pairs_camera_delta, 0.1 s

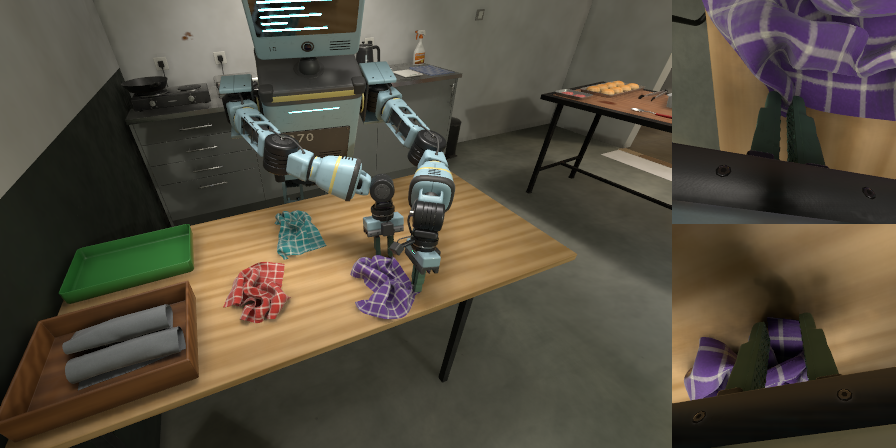R 148 90 989, 9 92 38, 97 -16 16, 27. L 221 169 881, -4 91 41, -18 -41 89, 8. Base. Camera 681, -4 -81 -59

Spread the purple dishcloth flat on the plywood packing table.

R: position x=+0 y=+0 z=+0 | L: position x=+0 y=+2 z=+1 rotation rx=+0.0 ry=+0.1 rz=+0.0 grip=-5 | base forward=+0 left=+0 turn_left=+0.0
